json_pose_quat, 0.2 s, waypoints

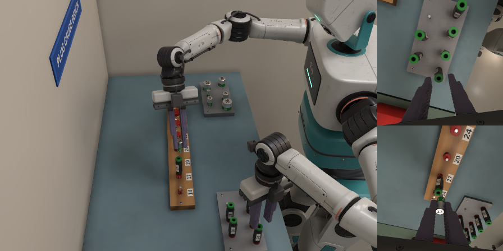R 515 118 159, -12 41 -91, -96 -28 0, 16. L 282 341 108, 0 -1 -100, -83 -55 1, 34. Base. Camera 416 1013 991, 6 -76 -65, -100 -8 0
{"right": {"position": [0.515, 0.118, 0.159], "rotation": [0.129, -0.782, 0.584, 0.176], "gripper": 0.016}, "left": {"position": [0.282, 0.341, 0.108], "rotation": [0.004, 0.881, -0.474, 0.000], "gripper": 0.034}, "base": [0.000, 0.000, 0.000]}

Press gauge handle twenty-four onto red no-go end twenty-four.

{"right": {"position": [0.518, 0.126, 0.158], "rotation": [0.133, -0.774, 0.596, 0.170], "gripper": 0.007}, "left": {"position": [0.283, 0.341, 0.109], "rotation": [0.005, 0.880, -0.474, 0.000]}}
